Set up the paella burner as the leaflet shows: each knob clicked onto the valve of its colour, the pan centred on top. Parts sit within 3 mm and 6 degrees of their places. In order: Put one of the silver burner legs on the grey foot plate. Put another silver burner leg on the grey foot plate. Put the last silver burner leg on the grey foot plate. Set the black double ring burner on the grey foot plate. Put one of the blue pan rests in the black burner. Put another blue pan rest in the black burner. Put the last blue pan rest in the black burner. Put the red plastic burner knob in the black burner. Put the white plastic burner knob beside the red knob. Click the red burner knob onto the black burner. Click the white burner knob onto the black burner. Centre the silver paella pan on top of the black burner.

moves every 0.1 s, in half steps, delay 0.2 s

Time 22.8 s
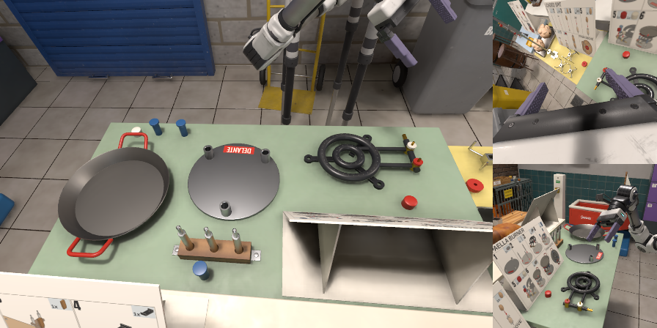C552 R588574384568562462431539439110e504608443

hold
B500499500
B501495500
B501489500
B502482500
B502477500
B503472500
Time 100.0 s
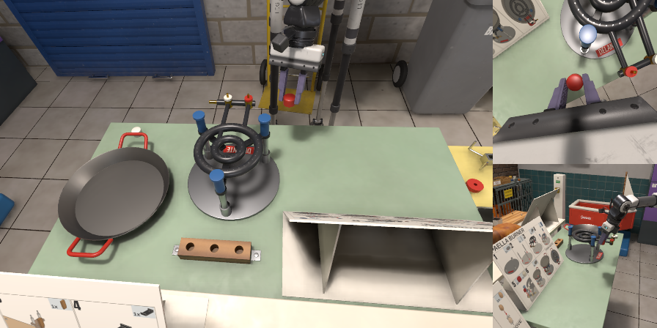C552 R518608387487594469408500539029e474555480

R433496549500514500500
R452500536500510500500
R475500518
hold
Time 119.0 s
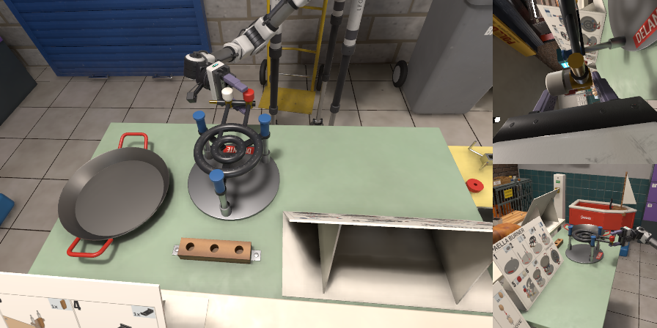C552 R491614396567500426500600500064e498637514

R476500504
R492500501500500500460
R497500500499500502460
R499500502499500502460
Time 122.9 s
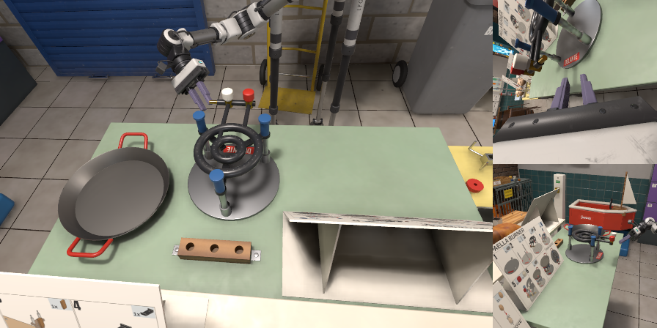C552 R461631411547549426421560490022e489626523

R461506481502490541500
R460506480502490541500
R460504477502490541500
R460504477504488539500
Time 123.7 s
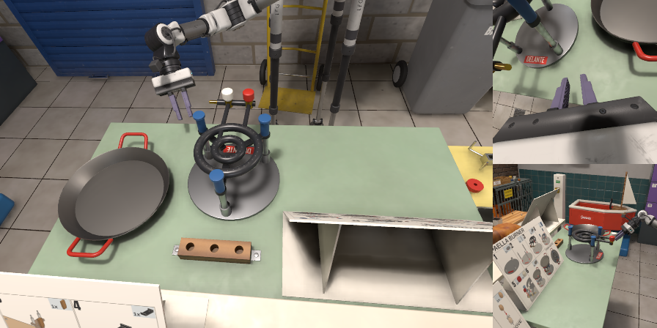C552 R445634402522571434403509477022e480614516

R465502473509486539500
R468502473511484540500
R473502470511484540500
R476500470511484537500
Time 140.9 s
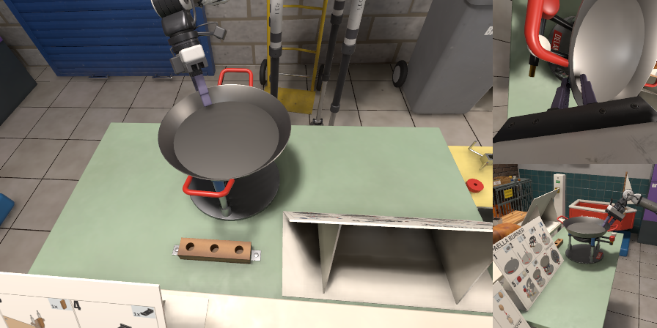C552 R469607384523585453537448423022e470583497

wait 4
R499502502
hold
R499502502
hold
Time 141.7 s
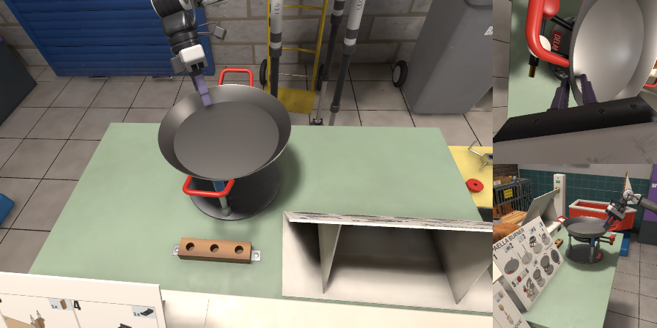C552 R469607385523585453537447423022e470584498

hold
R494482511
R489462522
R486442533
R488434539500498500528
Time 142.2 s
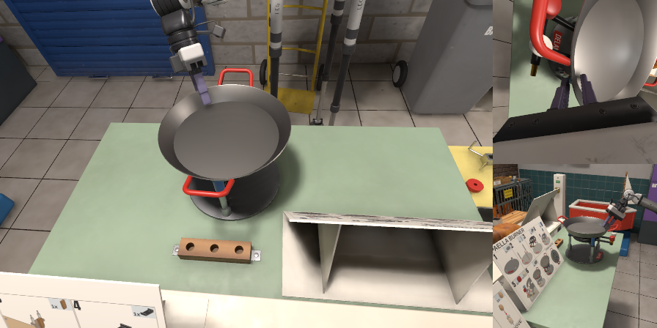C552 R468605386523585453537447423022e470583498

R502432551503498503500
R520434563507500504500
R538434573512500505500
R544434578513500506500
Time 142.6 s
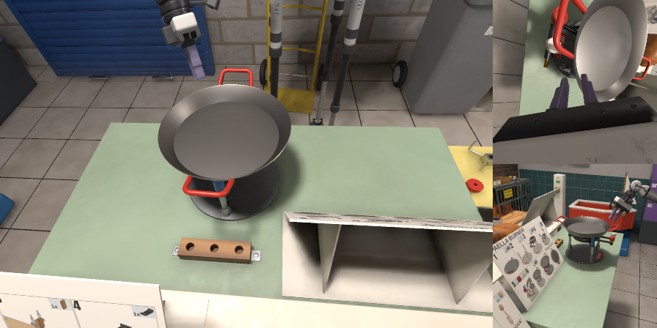C552 R467592395523586454538449423032e469577503

R545438577513500506500
R544444573513500506500
R535454558510500503500
R526468540509500502500
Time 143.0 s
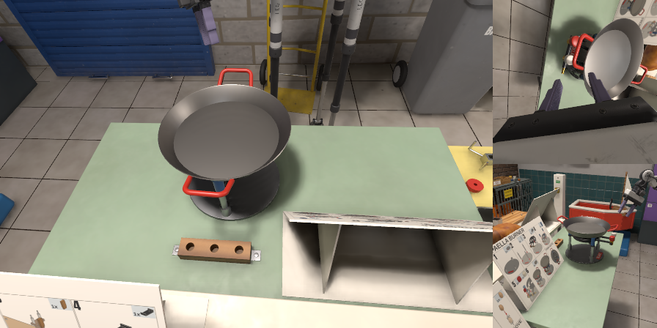C552 R476580410518590461540457419050e470569513

R513484521
R506494508
hold
hold
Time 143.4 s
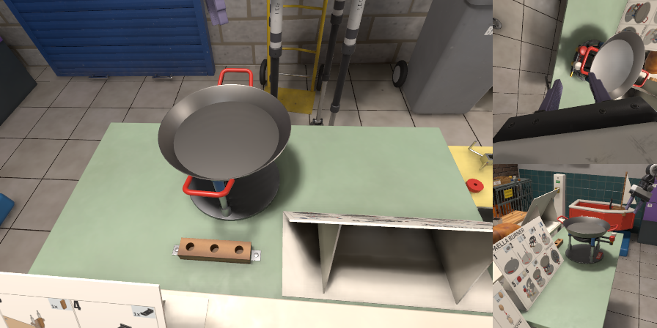C552 R480574418517592466540462417050e470563517

hold
hold
hold
hold
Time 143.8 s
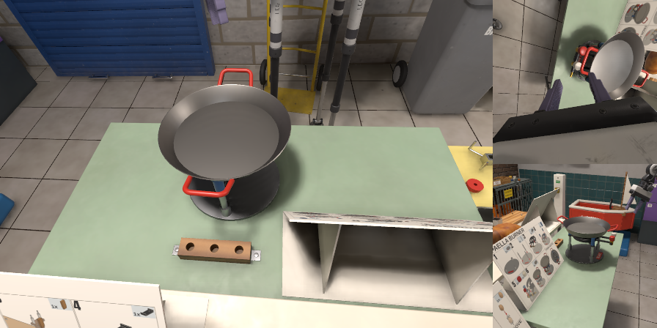C552 R480574418517592466540462417050e470563517

hold
hold
hold
hold
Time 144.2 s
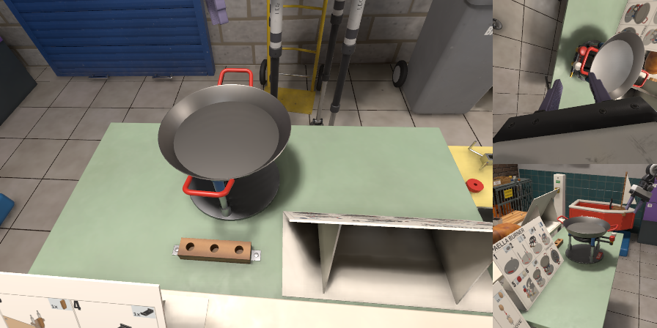C552 R480574418517592466540462417050e470563517

done
